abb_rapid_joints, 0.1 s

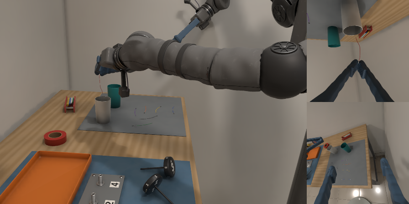R joints 156 18 113 136 74 71 -152, 349 -521 237, 74 7 -67, -16 -95 -27, 124. L joints 72 -5 -79 54 -94 30 126, 674 -296 176, 33 -85 -41, 93 22 29, 0. Camera 734 589 403, -25 -90 -35, -97 25 5
T_ROB_R: MoveAbsJ [155.6,18.0,112.6,135.7,74.3,70.9,-152.1], vmax, fine, tool0;
T_ROB_R: g_MoveTo 124.0;
T_ROB_L: MoveAbsJ [72.4,-4.8,-78.7,54.1,-94.2,30.4,126.0], vmax, fine, tool0;
T_ROB_L: g_MoveTo 0.0;

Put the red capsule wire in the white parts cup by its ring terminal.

T_ROB_R: MoveAbsJ [155.7,18.1,112.5,135.6,74.2,70.9,-152.0], vmax, fine, tool0;
T_ROB_L: MoveAbsJ [71.2,-7.6,-77.0,49.3,-92.6,29.5,125.4], vmax, fine, tool0;
